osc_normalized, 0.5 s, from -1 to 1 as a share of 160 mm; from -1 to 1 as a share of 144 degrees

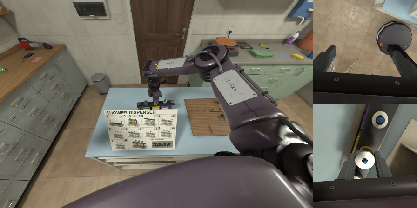R 598 -162 166, 2 -6 -100, -97 -23 0, 35. L 325 485 457, 0 0 -100, 0 -100 0, 110. Base. Head -17 52. Camera 127 -20 753, 59 -19 -79, -30 -95 0

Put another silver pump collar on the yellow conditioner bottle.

[-0.002, -0.003, -0.002, 0.000, 0.000, 0.028, 1.00, 0.000, 0.000, 0.000, 0.000, 0.000, 0.000, -1.00, 0.000, 0.000, 0.000, 0.000, 0.000]
